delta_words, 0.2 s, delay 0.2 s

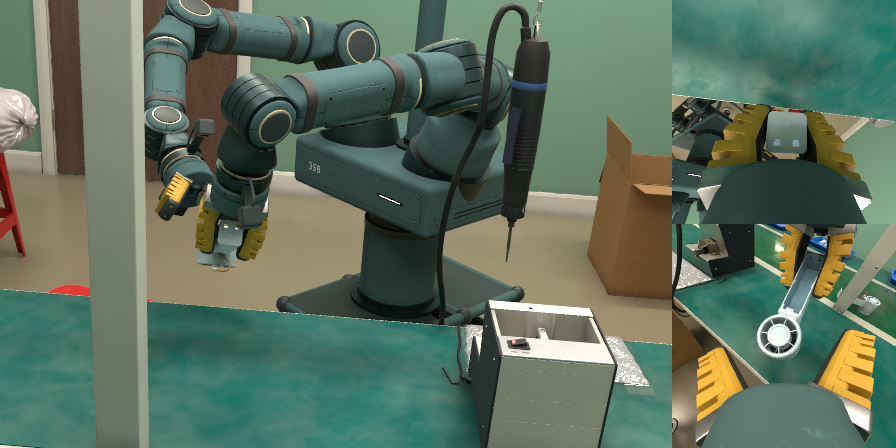R -146 477 1151, 47 37 -80, -74 -34 -58, 87. L -108 461 1039, -19 96 21, -98 -18 -9, 27. Camera 615, 3 38 93, 100 -7 0

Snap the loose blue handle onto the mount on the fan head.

R right 8 down 7 near 18 tipaway 4 tipright 4 L right 14 down 19 near 7 tipaway 2 ccw 7 tipright 2 close 11
